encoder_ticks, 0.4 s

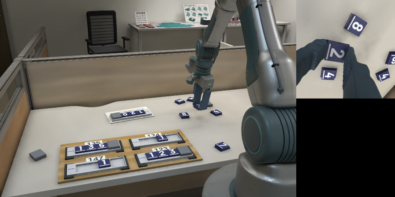R joints 18 32 104 5 34 70, 581 -171 64, 16 0 -99, 99 -4 16, 35. Torso joints 60. Base. Camera -323 473 532, 84 -38 -38, -41 -91 0
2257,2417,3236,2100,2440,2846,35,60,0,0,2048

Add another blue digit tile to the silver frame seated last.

2161,2324,3381,2062,2402,3009,27,60,0,0,2048
